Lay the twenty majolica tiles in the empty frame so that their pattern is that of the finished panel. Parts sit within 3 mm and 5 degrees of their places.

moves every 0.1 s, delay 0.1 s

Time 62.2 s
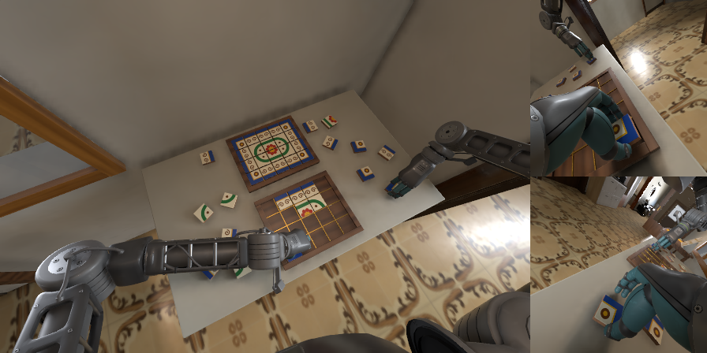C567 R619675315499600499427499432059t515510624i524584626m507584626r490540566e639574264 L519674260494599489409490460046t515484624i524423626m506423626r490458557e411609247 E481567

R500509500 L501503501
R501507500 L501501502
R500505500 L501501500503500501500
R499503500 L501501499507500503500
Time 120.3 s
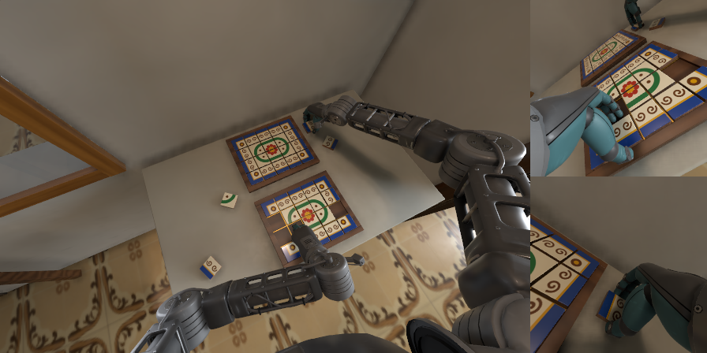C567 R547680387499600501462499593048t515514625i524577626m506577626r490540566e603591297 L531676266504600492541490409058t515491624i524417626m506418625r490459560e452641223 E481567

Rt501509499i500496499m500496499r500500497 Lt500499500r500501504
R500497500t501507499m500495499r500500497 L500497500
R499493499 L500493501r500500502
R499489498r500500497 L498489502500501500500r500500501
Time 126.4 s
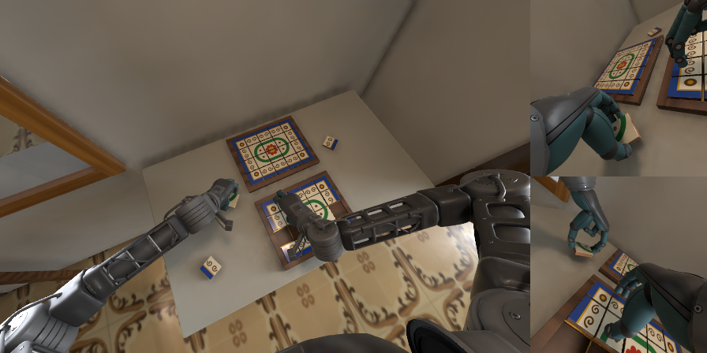C567 R515669294493599514452484586058t515510624i524583625m507584625r490540566e618601282 L468673303500600501468501405046t515485624i524423625m506423625r490460559e392616220 E481567

R530499543498490499500e525467487 L531493486502513498500
R530499544498490499500e520471488 L533497485502514497500i499504500r500499499
R530500544498490499500e515476490 L534500485502514497500
R529500543497491499500 L534500485502514497500
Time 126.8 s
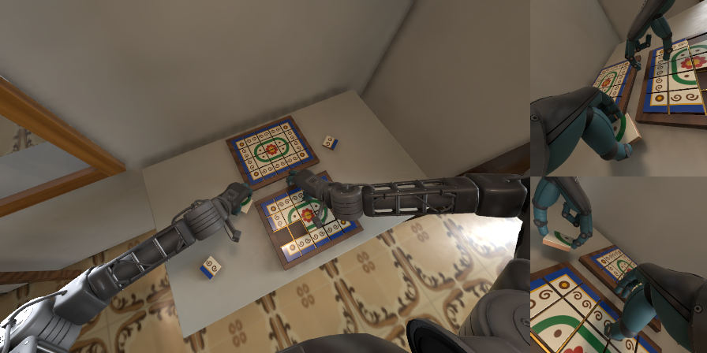C567 R528668313494599510439488579058t515510624i524583625m507584625r490540566e629586277 L481669297503600504451505413046t516485624i524423625m506423625r490459558e393616222 E481567

R529499543498491499500 L534500485501515497500
R529499543498490498500 L533500486501515497500
R527499539498491498500 L531500487501513498500
R524499536499492499500e496488508 L528500488501511498500
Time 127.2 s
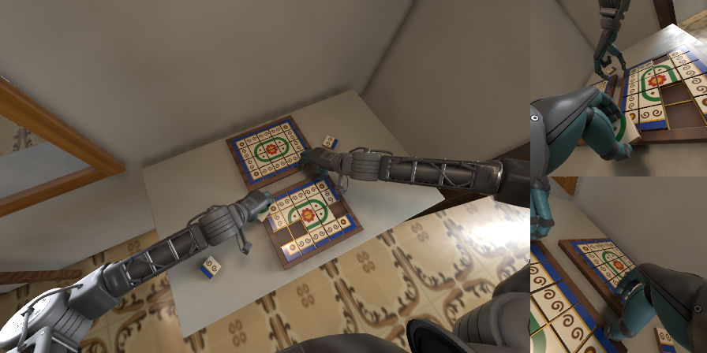C567 R541668331495600506428492569058t515510624i524583625m507584625r490540566e632579275 L496669291508600505434509426046t516485624i523423625m506423625r490458558e397618226 E481567

R522500533499493499500e494490510 L526500488501511497500
R522499533499493498500e494498508 L525500489501511497500
R522500532499493498500e495506505 L525500489501511498500
R523501533499492498500 L527500489501511498500
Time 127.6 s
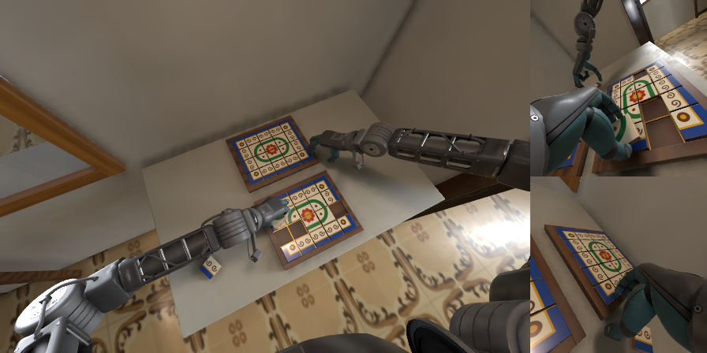C567 R552668347496600503421495561058t515510624i524583625m507584625r490540566e630576278 L508669286513599504422513438046t516485624i523423625m506423625r490458558e401619230 E481567

R524502534499492498500 L528501488500512497500
R521504532499493499500 L525501490500511497500
R517508526499494499500 L521502491500509498500
R511510517499495499500 L516503492500507498500e508498510
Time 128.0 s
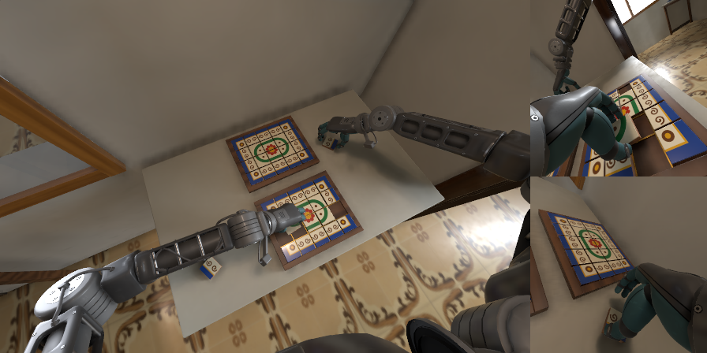C567 R562669361498600501415498552058t515510624i524583625m507584625r490540566e626580282 L520670281517599503414516453046t516485624i523423625m506423625r490458558e407619235 E481567

R507511509 L511503495500505499500
R503508504 L505501498
L502501499
hold
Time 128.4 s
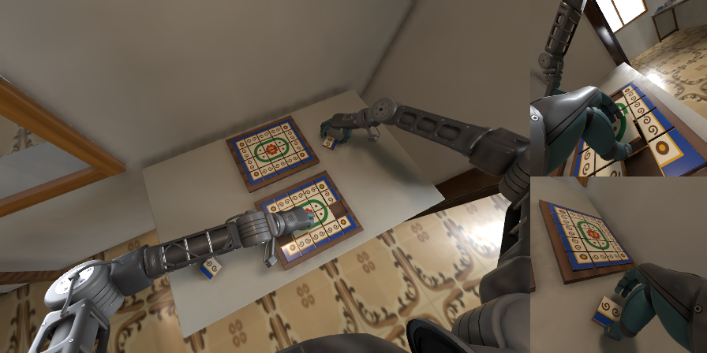C567 R565673366498600500412499548058t515510624i524583625m507584625r490540566e623583285 L525671278519598502410518459046t516485624i523423625m506423625r490458558e410619238 E481567

hold
R500504500 L500507500500501500500
R500508499 L499513499500502499500
R499510499 L500511499500502499500
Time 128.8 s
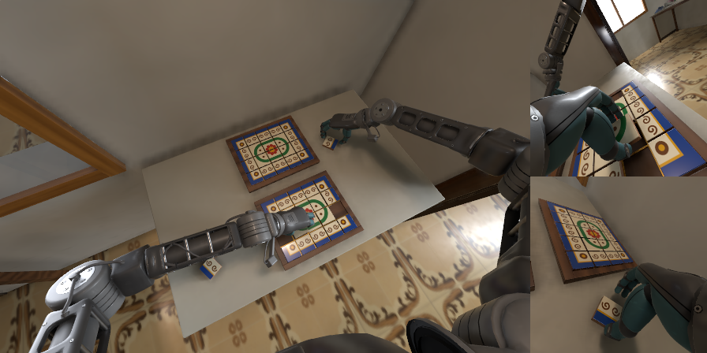C567 R565673366499600500412499548058t515510624i524583625m507584625r490540566e622584285 L525672278518598501410517460046t516485624i523423625m506423625r490458558e410619238 E481567

R499510500 L499506500
R500509500
R500506500 L498501500500500501500
R500505500 L499502499503500502500
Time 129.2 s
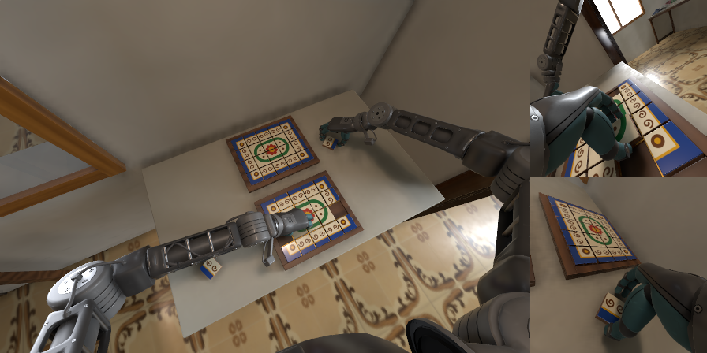C567 R565678366499600500412499548058t515510624i524583625m507584625r490540566e621586286 L525675278519598501410518461046t516485624i523423625m506423625r490458558e410619238 E481567

L500501498506499503500
R500502500 L500501498505499502500
Lt499493499
hold
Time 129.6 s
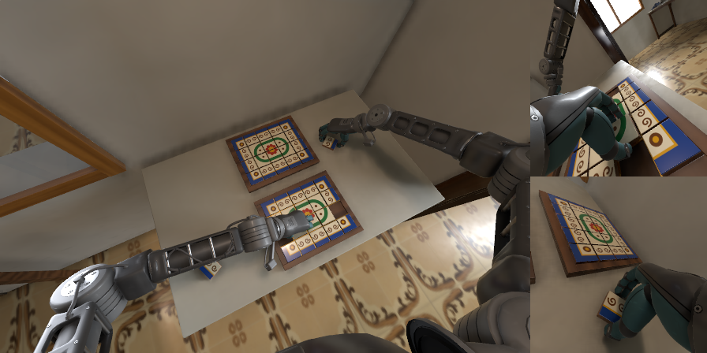C567 R565679366499600500412499548058t515510624i524583625m507584625r490540566e621587286 L525676278516598507409518462046t516484624i523423625m506423625r490458558e410621236 E481567

hold
Rt500505500i500495500m500495500 Lt499495500i500503500
Lt500498500i500501500m500501500
Rt500505500i500495500m500495500 Lt500501500i500499500m500499500
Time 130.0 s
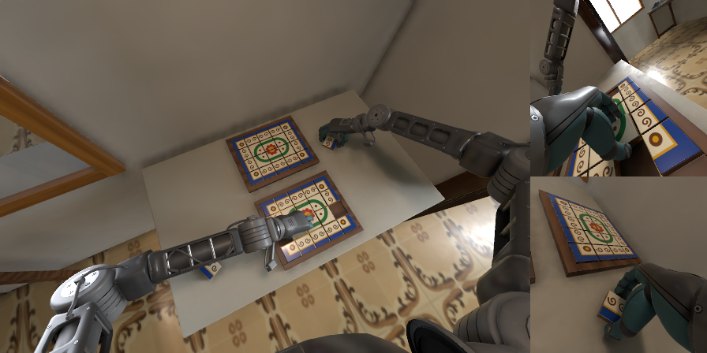C567 R565679366499600500412499548054t515512624i524581625m507581625r490540566e621587286 L525676278516598507409518462046t515484624i523423626m506423625r490458558e410621236 E481567

Rt500504500i500495500m500495500 Lt500503500i500497500m500497500
Rt500504500m500495500 Lt500505500i500495500m500495500
Rt500503500i499499500m500499500
Rt500508499i499498500m500499499r500500497 Lm500497500r500500501
